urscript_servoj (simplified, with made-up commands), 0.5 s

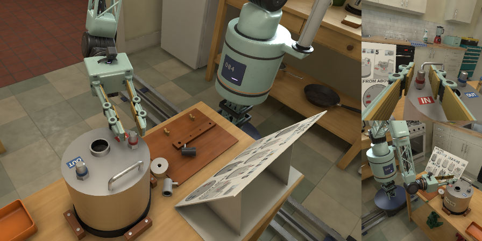R joints 10 54 110 96 81 -165, 846 195 257, 31 94 -11, 95 -31 0, 38. Torso joints 148. Camera 1094 581 720, -54 -49 -69, -73 68 9
servoj([0.1732, 0.9495, 1.9231, 1.6786, 1.4219, -2.8767])
rq_move(201)
set_torso([0.148])

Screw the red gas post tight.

servoj([0.1713, 0.9155, 1.8830, 1.5946, 1.3806, -2.8460])
